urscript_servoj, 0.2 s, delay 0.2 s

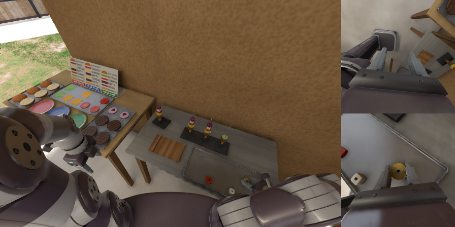R joints 76 61 45 69 74 46 7, 285 -457 31, 63 29 -72, 43 -90 1, 40. L joints 34 2 -14 148 0 44 -129, 244 309 382, 0 0 -100, 100 -9 0, 60. Torso joints 832. Base. Camera 20 -1 908, 68 1 -73, 1 -100 0
servoj([1.3253, 1.0562, 0.7825, 1.2071, 1.2929, 0.7955, 0.1145]) # right
rq_move(146) # right
servoj([0.5849, 0.0389, -0.2405, 2.5756, -0.0003, 0.7709, -2.2479]) # left
rq_move(92) # left
set_torso([0.832])
set_base([0.000, 0.000, 0.0000])

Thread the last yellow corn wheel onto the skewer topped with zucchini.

servoj([1.2989, 0.9057, 0.8042, 1.3208, 1.3034, 0.7970, 0.1370]) # right
rq_move(154) # right
servoj([0.5854, 0.0398, -0.2404, 2.5751, -0.0002, 0.7706, -2.2485]) # left
set_base([0.000, 0.000, 0.0004])
